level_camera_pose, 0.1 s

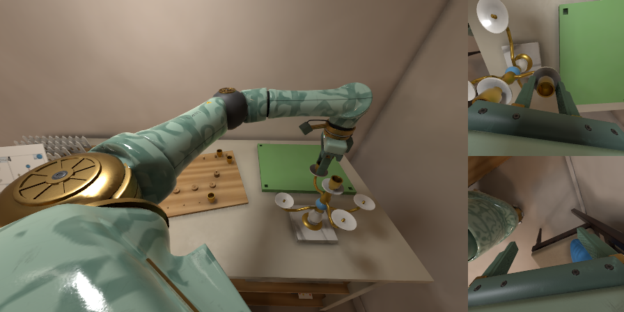R 440 618 -236, 0 100 0, 97 0 -25, 110. L 275 378 385, -1 100 0, 34 1 94, 38. Base. Head 50 41. Camera 1389, 0 66 75, 100 0 0
R610654191500600500597500475110 L569594346499600500534501594038 B500500500 E500500

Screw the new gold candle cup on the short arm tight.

L569594346499600499486501599038
